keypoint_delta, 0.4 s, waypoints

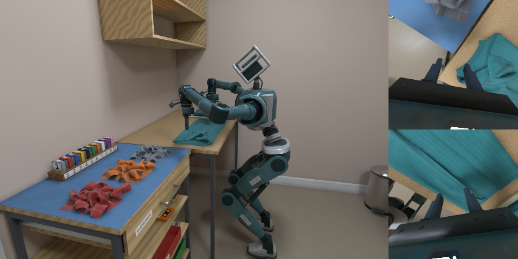R 136 360 1869, 1 100 0, -54 0 84, 49. L -51 358 1340, 0 100 0, -6 0 100, 50. Base. Camera 1303, -1 27 96, 100 2 0

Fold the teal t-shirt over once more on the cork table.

R500500500 L500500500 B488550500
